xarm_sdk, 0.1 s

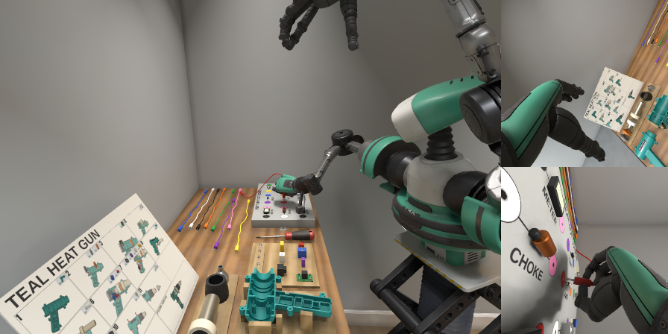R 346 -497 68, -24 -77 -59, 85 -46 26, 2, tips 18 34 106, 19 57 108, 6 44 66, -10 42 58, -21 41 53. L 477 135 598, 33 20 -92, -73 68 -12, 96, tips 15 12 123, 21 -106 124, 4 -106 125, -13 -107 122, -28 -104 102. Base. Camera 717 664 536, -19 -94 -27, -98 21 -5
right.set_servo_cartesian([346.2, -496.7, 68.4, 156.2, 50.1, 42.7])
right.set_gripper_position(15)
right.move_thumb(18.1, 34.0, 106.2)
right.move_index(18.9, 57.1, 107.6)
right.move_middle(6.5, 44.3, 65.6)
right.move_ring(-9.9, 41.7, 58.4)
right.move_little(-21.4, 41.3, 53.1)
left.set_servo_cartesian([477.0, 134.9, 598.0, -172.7, 21.8, -130.2])
left.set_gripper_position(850)
left.move_thumb(15.1, 12.0, 123.1)
left.move_index(21.1, -105.7, 124.2)
left.move_middle(4.0, -106.2, 125.3)
left.move_ring(-12.5, -106.9, 121.5)
left.move_little(-28.1, -104.4, 102.2)
base.move(0.0, 0.0, 0.0)

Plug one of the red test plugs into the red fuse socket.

right.set_servo_cartesian([346.4, -497.2, 62.1, 156.1, 50.0, 42.7])
right.set_gripper_position(0)
right.move_thumb(18.3, 37.3, 104.5)
right.move_index(19.5, 53.7, 105.9)
right.move_middle(6.5, 44.3, 65.7)
right.move_ring(-10.1, 42.2, 57.7)
right.move_little(-21.0, 41.4, 53.3)
left.set_servo_cartesian([476.7, 135.0, 598.1, -172.7, 21.8, -130.2])
base.move(0.0, -0.2, 0.0)
